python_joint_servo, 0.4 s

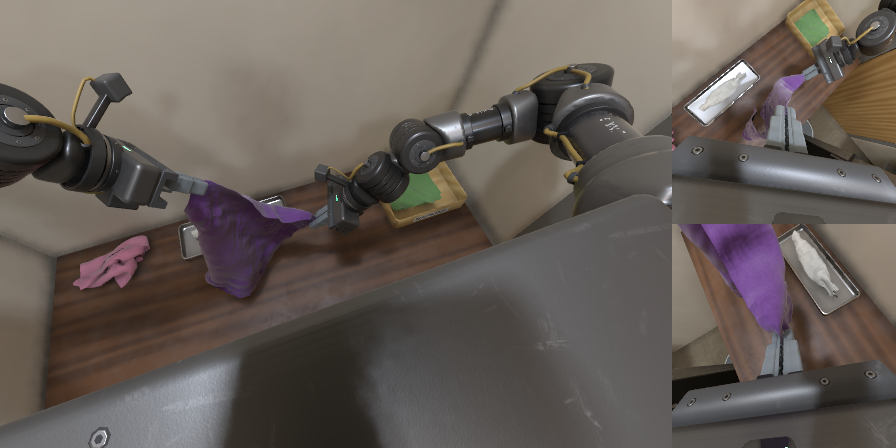R joints 65 42 -100 119 -31 -23 74, 421 -83 222, 18 62 -77, 95 -31 -3, 2. L joints 109 37 -100 137 -52 -5 -42, 420 90 455, 19 -50 -84, -82 -55 15, 2. Torso joints 945. Base. Camera 110 -21 821, 43 -16 -89, -34 -94 0
right.servo_j([1.135, 0.725, -1.745, 2.082, -0.542, -0.398, 1.292])
right.gripper.move(0.002)
left.servo_j([1.902, 0.651, -1.737, 2.395, -0.916, -0.092, -0.739])
left.gripper.move(0.002)
torso.move(0.945)
base.move(0.000, 0.000, 0.000)

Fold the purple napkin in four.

right.servo_j([1.323, 0.686, -1.794, 2.117, -0.784, -0.281, 1.483])
right.gripper.move(0.003)
left.servo_j([1.836, 0.753, -1.733, 2.379, -0.857, -0.006, -0.942])
left.gripper.move(0.003)
